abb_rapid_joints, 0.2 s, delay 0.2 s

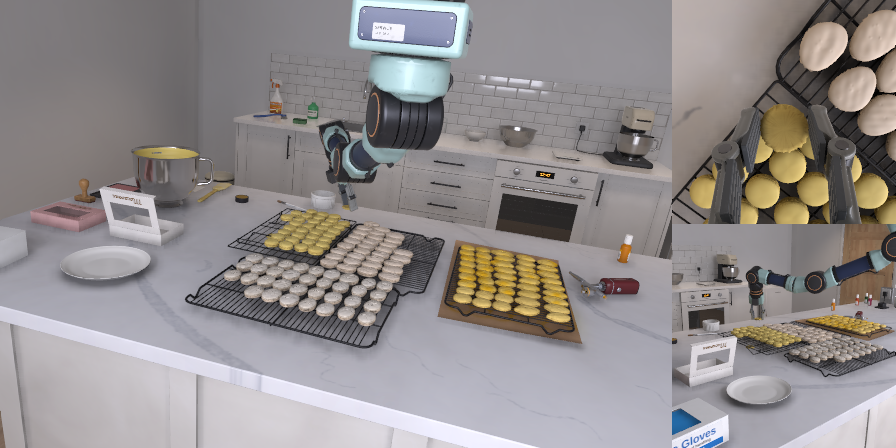R joints -27 58 42 -19 -94 73, 608 228 91, 23 -26 -94, -75 -66 0, 38. Torso joints 319. Base. Camera -940 -146 562, 91 24 -32, 29 -95 9
MoveAbsJ [-27.4,57.9,41.9,-19.4,-94.4,73.5], vmax, fine, tool0;
g_MoveTo 38.4;
Set_torso [319.4];
Set_base [0.0,0.0,0.0];

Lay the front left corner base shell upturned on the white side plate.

MoveAbsJ [-30.6,51.3,56.2,-19.1,-100.5,67.1], vmax, fine, tool0;
g_MoveTo 36.6;
Set_base [-0.1,0.0,0.0];
